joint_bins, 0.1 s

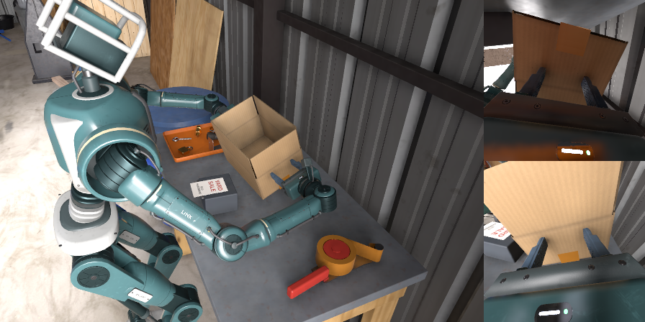R joints 41 25 -23 63 115 -89 79, 535 -125 927, -7 99 -15, 94 12 31, 70. L joints 39 54 -49 87 145 -55 71, 499 167 931, 18 -97 -16, 94 12 33, 70. Torso joints 366. Base. Camera 41 -947 1609, 32 76 -56, 92 -39 -1

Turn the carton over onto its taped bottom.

129 128 128 127 128 127 128 162 128 128 128 128 128 128 128 162 128 128 128 128
